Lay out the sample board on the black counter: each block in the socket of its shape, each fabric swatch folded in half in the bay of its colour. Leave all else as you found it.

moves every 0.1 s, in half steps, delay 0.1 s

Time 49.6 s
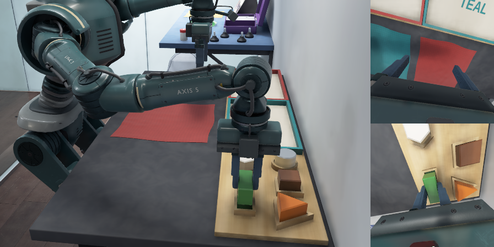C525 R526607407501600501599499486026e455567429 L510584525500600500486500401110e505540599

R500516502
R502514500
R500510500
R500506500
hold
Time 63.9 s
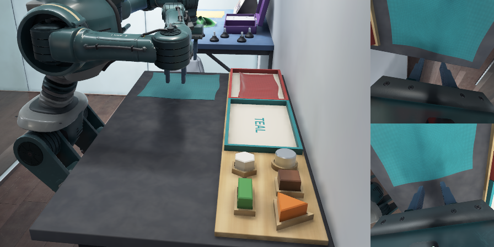C525 R490605552500600501599500483040e490558477 L500606619499600501401499516040e458557680

R497546522 L489544466
R499542522500498500500 L489542470
R500536514 L491536478
R500526508 L494526488
R500516504 L498516496
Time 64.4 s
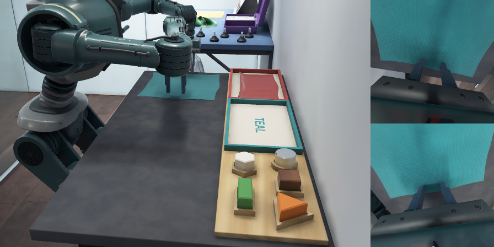C525 R490616557500600501599500484040e490564482 L497617611498600500401498516040e464560677

R500508500500500502460 L500510500500498500460
R500506500 L500506500
L500506500
R498506500
hold
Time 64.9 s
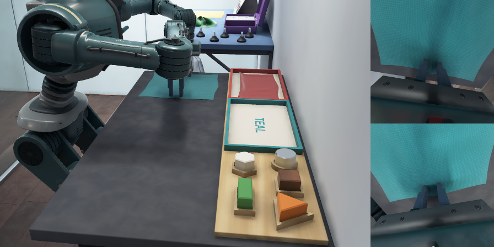C525 R490618558499600501599501484019e490566483 L498619610499600500401499515018e464561677

hold
R500504498
hold
hold
R500502500 L500504502
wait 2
R500490498 L500492502
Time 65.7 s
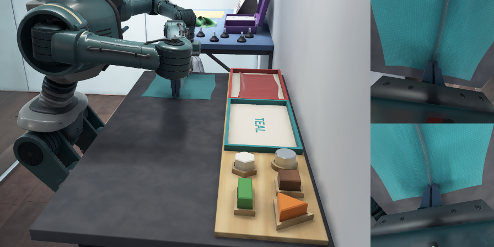C525 R490618558499600501599501484002e490566483 L497619610499600500401499515002e464561677

R500474498 L500476502
R500450500 L500450500
R502430498e502484502 L500430498e504476498
R508420486498500498500e502454494 L508420488500500498500
R517422473498500496500 L517420475500500496500
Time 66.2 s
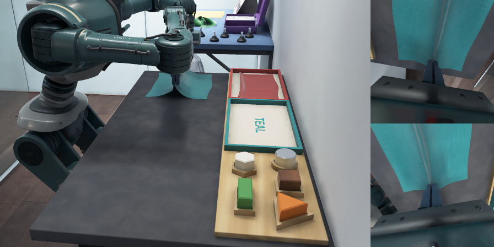C525 R490606557499600501599501484002e491562483 L498607610499600500401499515002e465558677

R530422455498500494500e491442460 L527424457500500496500
R538426441498500494500e484434447 L536426443498500494500
R544428433498500492500e478438441 L542428435498500492500
R544430431498500490500e474450441 L542430431498500490500
R546440428498500490500e468450441 L544440427498500490500
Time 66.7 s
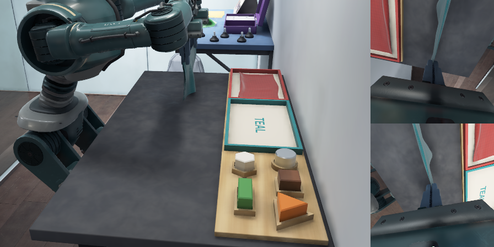C525 R499585543506600500599494484002e487545471 L507586596505600499401505515002e480551667

R549454424498500492500e466460441 L549454424498500490500
R553474418496500490500 L553474418498500490500
R557490412496500490500 L557490412498498488500e549478426
R559500408498500490500 L557500410498498488500
R559502408498500488500 L557502410498500488500
